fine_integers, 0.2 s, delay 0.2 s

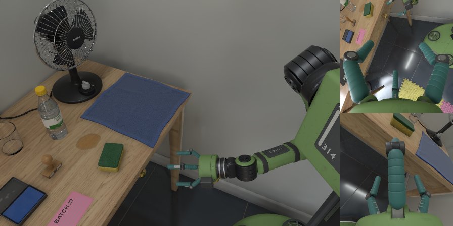R 380 -301 747, 83 -48 -28, -2 -52 85, 102. L 412 67 928, 1 -77 -64, -100 1 -3, 102. Camera 561 197 1523, -23 -67 -70, -95 32 0
38001,-30111,74715,19101,5546,10291,10194,41165,6725,92819,16798,-17235,8206,10200

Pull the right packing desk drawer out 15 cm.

37036,-29015,73161,20047,4782,9911,10197,41159,6719,92851,16795,-17237,8210,10200
